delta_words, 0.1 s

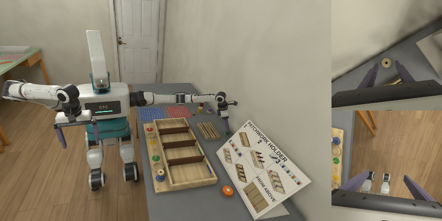R -355 578 586, 0 100 0, -96 0 -28, 128. L 515 747 1000, 40 91 -8, -18 0 -98, 62. Base. Camera 803, 4 53 84, 100 -7 0

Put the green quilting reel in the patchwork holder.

R right 0 L right 3 down 8 tipaway 0 B500500500
